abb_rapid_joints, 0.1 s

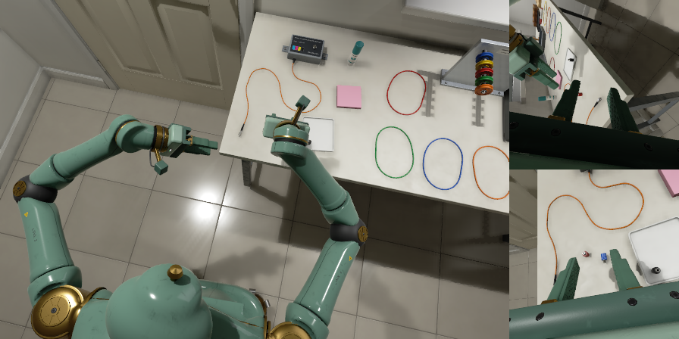R joints 91 27 -46 97 85 -119 89, 702 -162 94, 64 8 -76, 0 -99 -11, 45. L joints 98 41 -68 104 -88 59 50, 585 26 93, 15 -85 -51, -11 49 -86, 40. Torso joints 136. Camera 302 -137 917, 28 4 -96, 16 -99 1
T_ROB_R: MoveAbsJ [91.3,27.4,-46.0,97.0,85.1,-119.1,89.2], vmax, fine, tool0;
T_ROB_R: g_MoveTo 45.0;
T_ROB_L: MoveAbsJ [98.1,41.4,-67.8,103.7,-88.2,58.9,50.1], vmax, fine, tool0;
T_ROB_L: g_MoveTo 40.1;
Set_torso [136.4];

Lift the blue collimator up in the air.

T_ROB_R: MoveAbsJ [93.3,28.3,-46.8,98.4,86.8,-119.9,91.0], vmax, fine, tool0;
T_ROB_L: MoveAbsJ [98.7,41.7,-66.7,105.2,-89.1,59.5,51.5], vmax, fine, tool0;
Set_torso [124.9];
